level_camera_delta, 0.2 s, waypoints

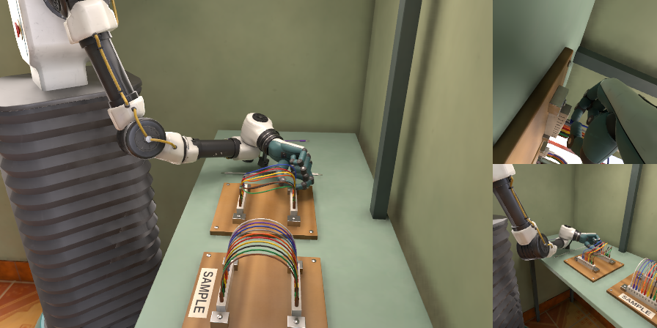R 110 474 841, -9 34 -94, 100 0 -9, 0, tips 15 38 105, 19 52 109, 6 45 62, -11 43 56, -22 41 51. Base. Camera 513, 0 44 90, 100 1 0

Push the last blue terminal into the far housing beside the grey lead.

R500502500500500500500t501504498i501494495m500500500r500500500l500500500 B500500500
